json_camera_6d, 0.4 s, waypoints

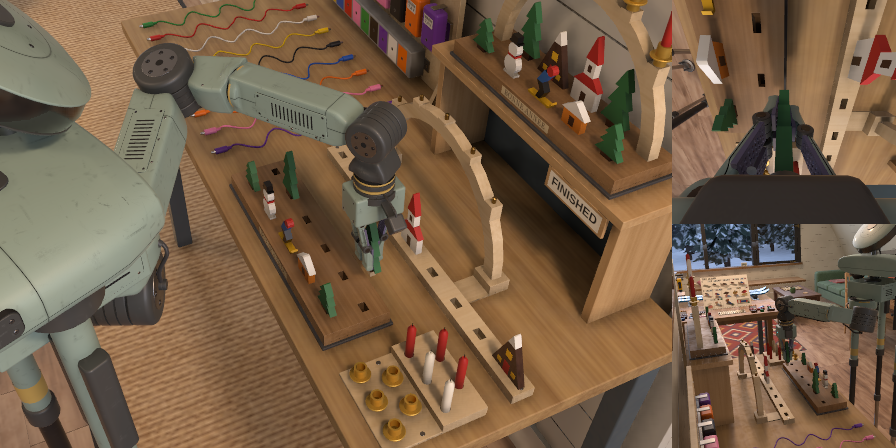R 57 47 1259, 0 72 69, 90 -30 31, 11. Base. Camera 1004, 1 -72 -69
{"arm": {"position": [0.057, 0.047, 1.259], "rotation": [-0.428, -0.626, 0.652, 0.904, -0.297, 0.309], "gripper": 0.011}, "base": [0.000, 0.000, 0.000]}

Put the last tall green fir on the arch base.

{"arm": {"position": [0.013, 0.049, 1.276], "rotation": [-0.429, -0.625, 0.652, 0.903, -0.295, 0.312], "gripper": 0.000}, "base": [0.000, 0.000, 0.000]}
